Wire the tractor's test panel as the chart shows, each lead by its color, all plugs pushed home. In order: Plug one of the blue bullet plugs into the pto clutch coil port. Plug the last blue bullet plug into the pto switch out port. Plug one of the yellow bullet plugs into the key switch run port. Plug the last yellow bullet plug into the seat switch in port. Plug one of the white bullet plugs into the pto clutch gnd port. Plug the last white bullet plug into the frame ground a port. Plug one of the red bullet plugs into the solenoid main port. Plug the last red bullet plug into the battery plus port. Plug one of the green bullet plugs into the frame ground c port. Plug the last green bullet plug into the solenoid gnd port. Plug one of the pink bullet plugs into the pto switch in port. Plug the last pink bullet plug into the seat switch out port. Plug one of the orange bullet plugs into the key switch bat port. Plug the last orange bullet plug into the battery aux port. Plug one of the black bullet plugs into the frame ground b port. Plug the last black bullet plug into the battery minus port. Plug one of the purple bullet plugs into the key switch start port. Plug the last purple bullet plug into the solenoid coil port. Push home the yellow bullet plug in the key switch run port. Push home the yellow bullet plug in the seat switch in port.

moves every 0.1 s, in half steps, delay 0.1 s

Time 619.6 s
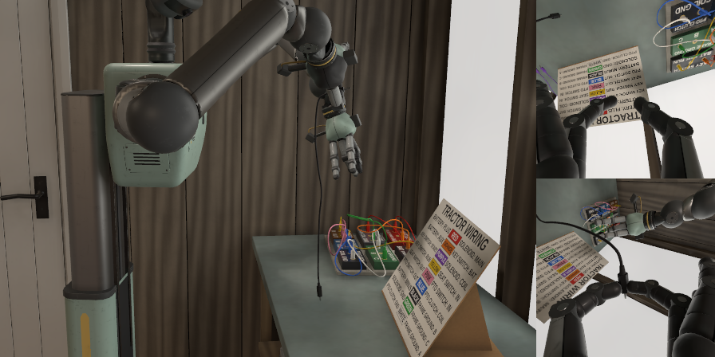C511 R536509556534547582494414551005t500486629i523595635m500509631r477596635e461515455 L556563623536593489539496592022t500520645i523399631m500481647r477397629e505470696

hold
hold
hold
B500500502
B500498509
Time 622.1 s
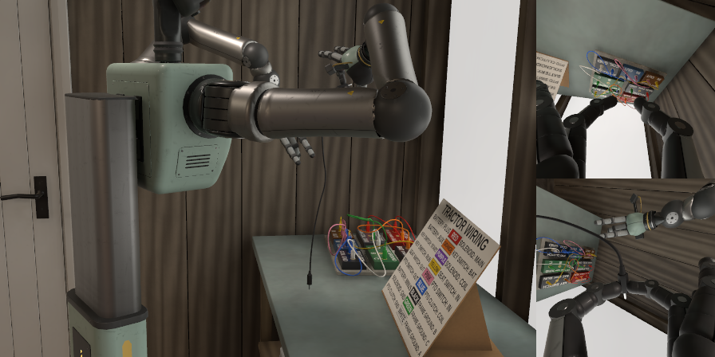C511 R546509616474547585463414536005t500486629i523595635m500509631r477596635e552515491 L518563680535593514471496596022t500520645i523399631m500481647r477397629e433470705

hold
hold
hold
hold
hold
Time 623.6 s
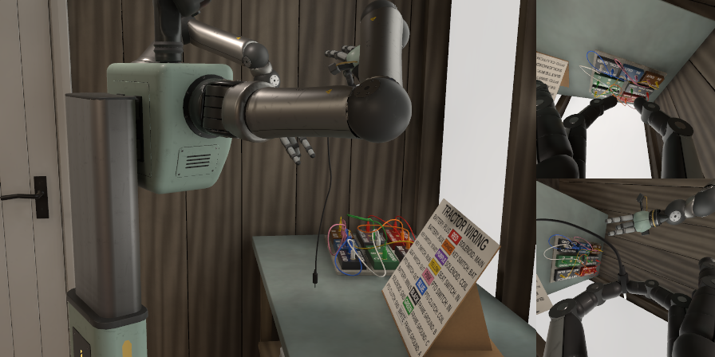C511 R549509596482548586466415540005t500486629i523595635m500509631r477596635e531513469 L518563680535593514471496596022t500520645i523399631m500481647r477397629e433470705

R510526430496512512500
R504532468495506511500e464500479
R501530492496502508500
R500522500
R497516500
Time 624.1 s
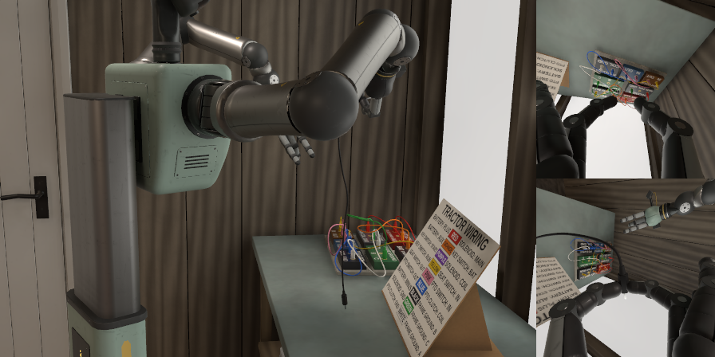C511 R552516583485549586477414545005t500486629i523595635m500509631r477596635e518511462 L519564681535593514471496596022t500520645i523399631m500481647r477397629e433470705

R493512497
R493512497
R496512501
R497514502
R496518505 L498502501500502500500
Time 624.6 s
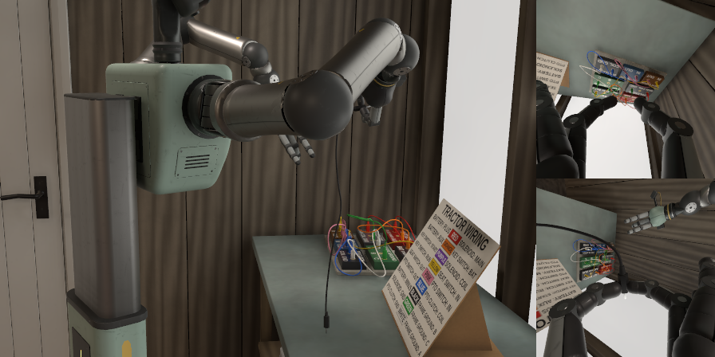C511 R552520583485549586476414545005t500486629i523595635m500509631r477596635e516511461 L518563680535593514471496596022t500520645i523399631m500481647r477397629e433470705

R490526521498500501500 L502506499502516499500
R483536541498502504500 L504512495503534500500
R476552563492504510500 L507518493506554498500
R472564578488506518500 L510520493508568497500
R471568584484506523500 L511522495508574494500e481530525
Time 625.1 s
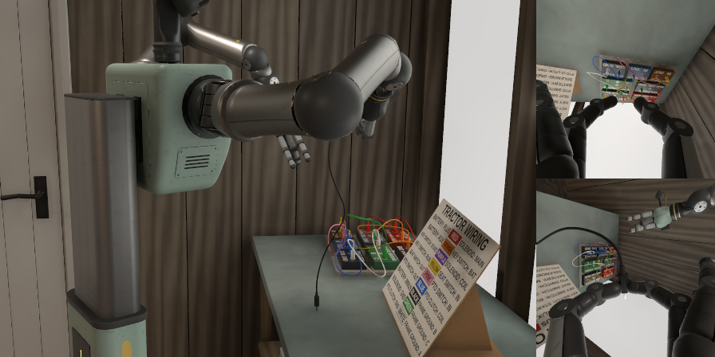C511 R548531593483551584482414549005t500486629i523595635m500509631r477596635e527513467 L520567679539592506502493600022t500520645i523399631m500481647r477397629e430473708

R471566581481508525500 L511520495511574492500e481532525
R473566577479510526500 L507518495512574489500
R474566574479512526500 L504516492512574486500
R476564570478512528500e578532594 L504514492513574481500
R479564571476512529500r500499501 L505514494514572478500
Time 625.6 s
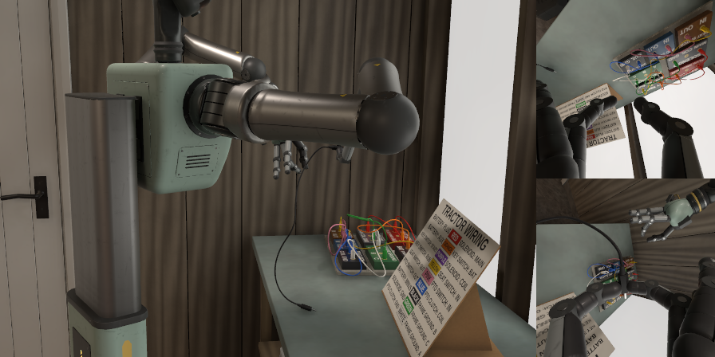C511 R542550615476560576508423564005t500486629i523595635m500509631r477596635e551522489 L524572677544588486564480574022t500520645i523399631m500481647r477397629e425481713

R484568572475514527500 L505516494516570477500
R487572572474516525500 L505516494516570474500e490530514
R491572572474516525500 L505516494517570471500e489532515
R495572569474514523500 L506516491517568469500e496530512
R495574567476514522500 L505516489518566466500
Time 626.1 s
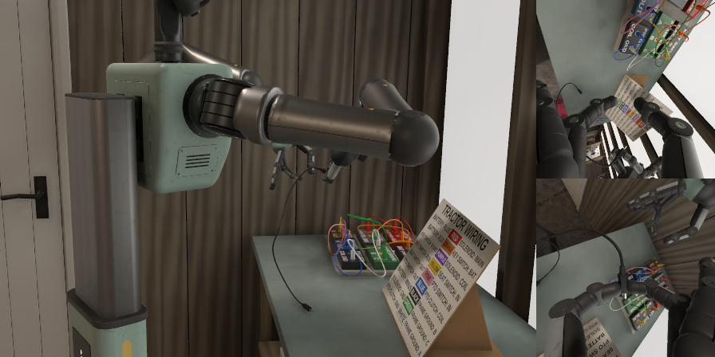C511 R539572637467571562537449578005t500486629i523595635m500509631r477595635e564531518 L526577674550579465586451511022t500520645i523399631m500481647r477397629e422488716

R496576568477516519500 L505516489516564464500
R495578569478514518500 L505518487517562461500
R496576568480512514500 L503520483519560457500
R498560553487510509500 L501522477519558457500e520512501
R498540536492506506500e497510548 L499522471517552459500e528510498
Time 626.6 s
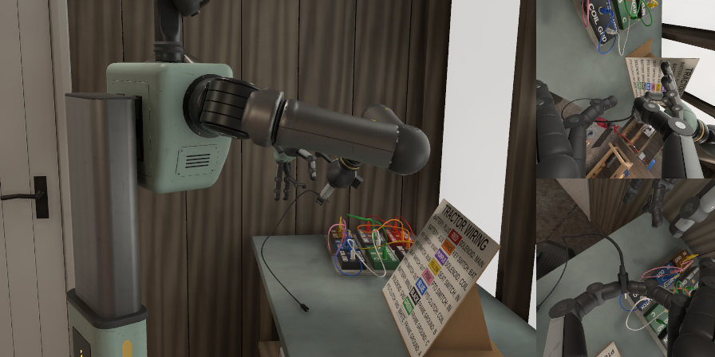C511 R539591654462576552552470580005t500486629i523595635m500509631r477595635e565540543 L528582671552569449558428462022t500520645i523399631m500481647r477397629e424492718

R499518516 L497524461511532473500
L497524458
R499496496502502499500 L497514471
hold
R499498498
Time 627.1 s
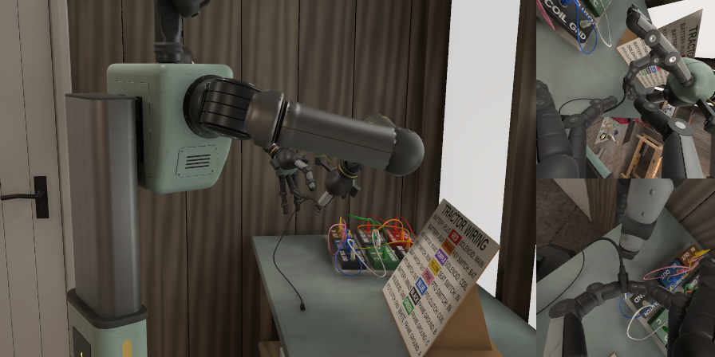C511 R539595657462577552554473580005t500486629i523595635m500509631r477595635e565540545 L528587663552564443538423448022t500520645i523399631m500481647r477397629e428495718

hold
hold
hold
R499498496
hold
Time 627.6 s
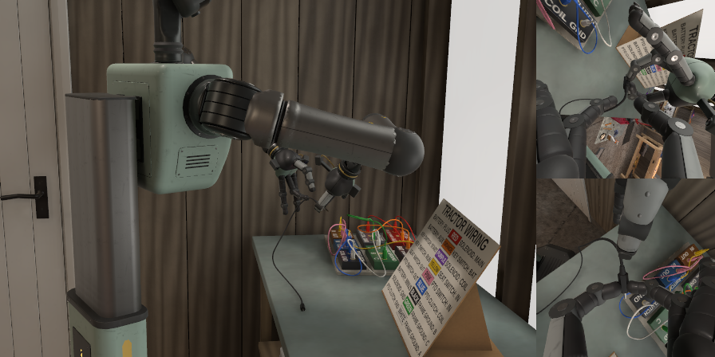C511 R539595657462577552554473580005t500486629i523595635m500509631r477595635e565540545 L528587663552564443538423448022t500520645i523399631m500481647r477397629e428495718

hold
hold
L499498498
R500498497
hold
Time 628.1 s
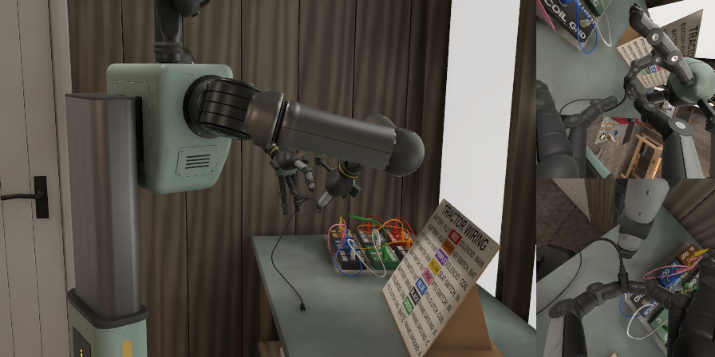C511 R539595657462577552554473580005t500486629i523595635m500509631r477595635e565540545 L528587663552564443538423448022t500520645i523399631m500481647r477397629e428495718

hold
hold
L504506492498500501500
L512514486494498502500
L522522480490496502500e549508490
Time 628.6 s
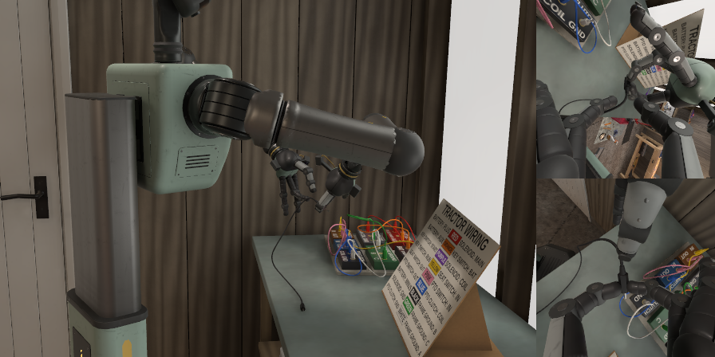C511 R539595657462577552554473580005t500486629i523595635m500509631r477595635e565540545 L529589662552563442539423450022t500520645i523399631m500481647r477397629e430496718

L527526479488496504500e570492478
L522520482e560490478
L514512488497500500500e539496485
Le521502492
hold
